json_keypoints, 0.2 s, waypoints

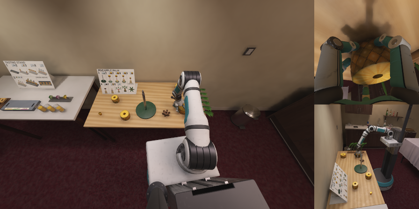R 584 -167 797, -10 -28 -95, -33 -90 30, 134, tips 0 -40 144, 43 -20 146, 58 74 142, -57 72 144, -42 -19 146. Base. Camera 12 176 1786, 55 -8 -83, -14 -99 0
{"arm": {"points": [596.6, -133.3, 911.3, 609.7, -98.2, 773.6, 559.0, -236.4, 820.1], "thumb": [0.0, -40.2, 144.1], "index": [43.1, -19.6, 145.9], "middle": [57.8, 73.9, 142.3], "ring": [-56.5, 71.9, 143.5], "little": [-41.7, -19.1, 145.8]}, "base": [0.0, 0.0, 0.000]}

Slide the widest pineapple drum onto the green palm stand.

{"arm": {"points": [596.4, -133.5, 960.8, 607.4, -104.6, 825.9, 562.0, -228.4, 866.1], "thumb": [0.0, -39.1, 144.3], "index": [8.5, -2.8, 131.1], "middle": [32.6, 45.2, 150.4], "ring": [-30.5, 43.2, 150.5], "little": [-7.7, -0.8, 130.0]}, "base": [0.1, 0.1, 0.000]}
